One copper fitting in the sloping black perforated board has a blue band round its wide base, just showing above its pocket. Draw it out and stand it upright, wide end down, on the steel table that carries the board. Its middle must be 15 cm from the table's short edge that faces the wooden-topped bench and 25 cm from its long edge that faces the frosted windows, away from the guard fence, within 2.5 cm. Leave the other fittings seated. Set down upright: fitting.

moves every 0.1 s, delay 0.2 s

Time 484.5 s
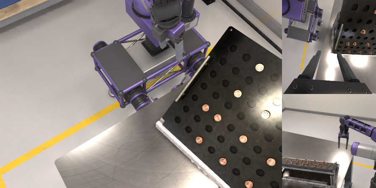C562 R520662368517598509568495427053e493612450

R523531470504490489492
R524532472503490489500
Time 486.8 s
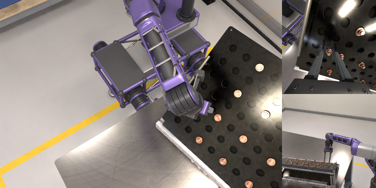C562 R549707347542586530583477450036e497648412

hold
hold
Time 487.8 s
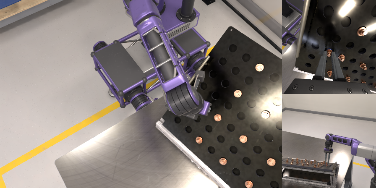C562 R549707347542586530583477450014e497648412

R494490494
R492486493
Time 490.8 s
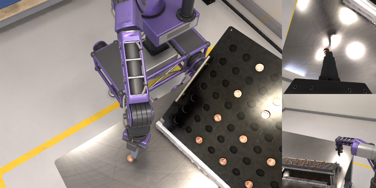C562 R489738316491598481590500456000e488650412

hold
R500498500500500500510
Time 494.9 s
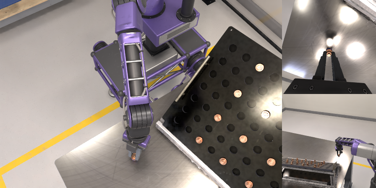C562 R489740316491598481590500456015e488651411

R500504500
R500505500
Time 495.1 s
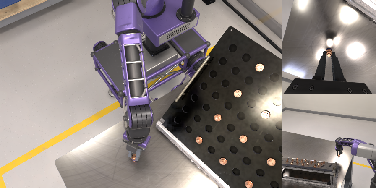C562 R489740316491598481590500456015e488651411

R500500500
hold
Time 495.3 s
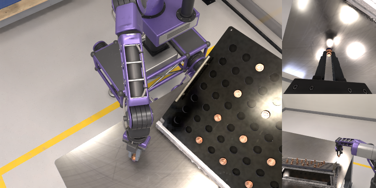C562 R489741316491598481590500456015e488652411

hold
hold
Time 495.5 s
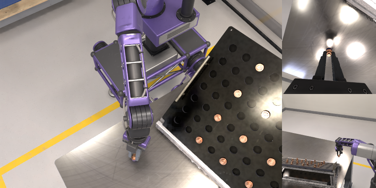C562 R489741316491598481590500456015e488651411

hold
hold
R500500500500500500528
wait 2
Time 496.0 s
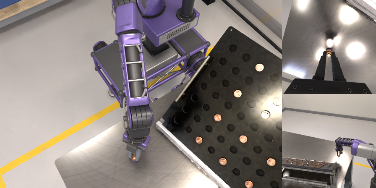C562 R489741316491598481590500456015e488651411

hold
hold
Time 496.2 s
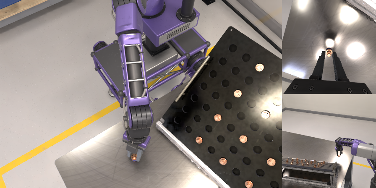C562 R489741316491598481590500456038e488651411

hold
R500498500
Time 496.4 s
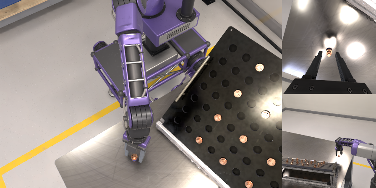C562 R489741316491598481590500456043e488651411

R500494501
R501486501
R501477502
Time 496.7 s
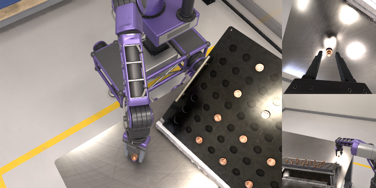C562 R489740316491598481590500456043e488651411

R502469503
R502465504
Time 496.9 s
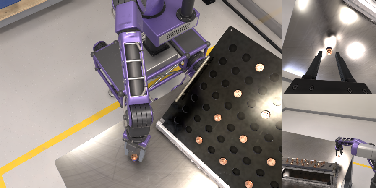C562 R489736316491598481590500456043e488649412

R502468503
R501478502
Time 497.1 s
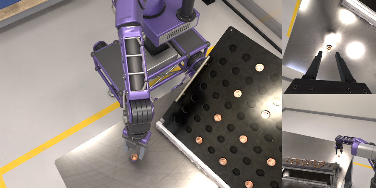C562 R490731317491598481590500456043e488647413

R500489501
R500496500
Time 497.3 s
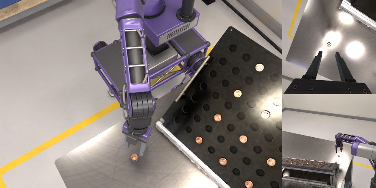C562 R490723317491598481590500456043e489643416

R500499500
hold
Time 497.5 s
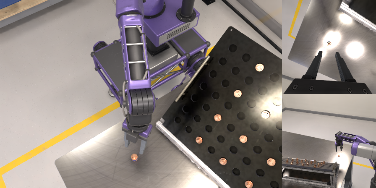C562 R490721317491598481590500456043e489643416

hold
hold
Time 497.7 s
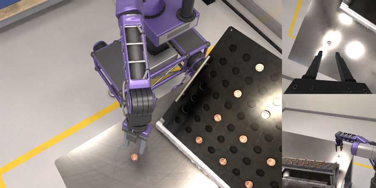C562 R490721317491598481590500456043e489643416

hold
hold
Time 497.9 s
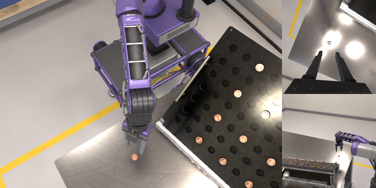C562 R490721317491598481590500456043e489643416

hold
hold
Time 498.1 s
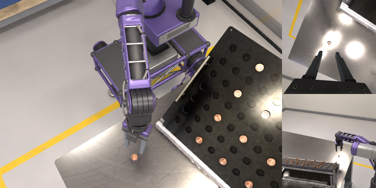C562 R490721317491598481590500456043e489643416

hold
hold
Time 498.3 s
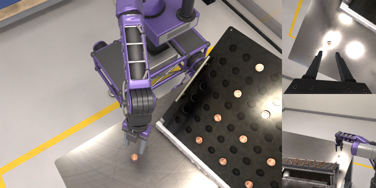C562 R490721317491598481590500456043e489643416

done
